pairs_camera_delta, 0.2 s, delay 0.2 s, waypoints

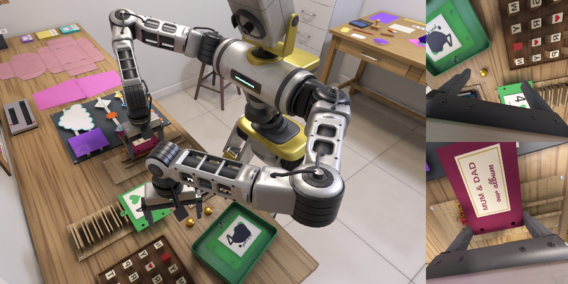R -225 22 958, 0 73 68, 81 -40 43, 100. L -96 189 711, 1 73 68, -99 12 -12, 110. Base. Camera 697, 0 -73 -68

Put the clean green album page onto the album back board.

R: position x=+0 y=+0 z=+0 rotation rx=-0.4 ry=+0.4 rz=-0.1 grip=-20 | L: position x=-60 y=-13 z=+15 rotation rx=-0.2 ry=-17.4 rz=-15.6 | base forward=+0 left=+0 turn_left=+0.0
